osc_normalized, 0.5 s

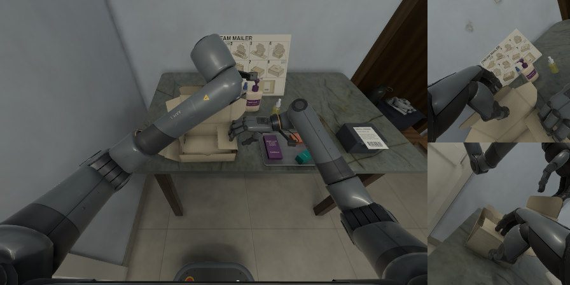R 571 -96 822, 3 53 -85, 4 85 53, 45, tips 17 16 123, 26 77 125, 6 77 125, -15 78 121. L 629 -33 1013, 25 -3 -97, -96 14 -25, 45, tips 17 -16 124, 26 -79 125, 6 -75 124, -15 -78 121. Base. Head 0 50. Camera 126 0 1334, 64 0 -76, 0 -100 0

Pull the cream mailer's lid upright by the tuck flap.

[0.000, 0.000, 0.000, 0.000, 0.000, 0.000, 0.13, 0.000, 0.000, 0.000, 0.000, 0.000, 0.000, 0.000, 0.007, -0.001, 0.000, 0.000, 0.000, -0.202, 0.264, 0.153, 0.002, 0.002, 0.048, 0.06, 0.000, 0.000, 0.000, 0.000, 0.000, 0.000, 0.000, -0.011, 0.000, 0.000, 0.000, 0.000, 0.000, 0.000, 0.000, 0.000, 0.000]
